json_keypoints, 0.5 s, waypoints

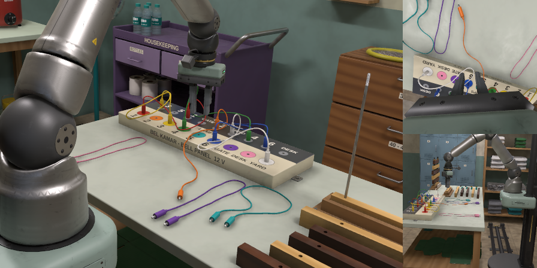R 575 139 164, 2 0 -100, -41 91 -1, 24. Camera -323 -643 573, 70 60 -37, 67 -74 6
{"arm": {"points": [572.6, 138.9, 284.1, 584.6, 118.7, 164.3, 566.3, 159.2, 163.9]}}

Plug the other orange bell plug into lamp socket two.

{"arm": {"points": [518.8, 111.3, 234.6, 483.5, 60.9, 129.2, 459.3, 98.2, 128.8]}}
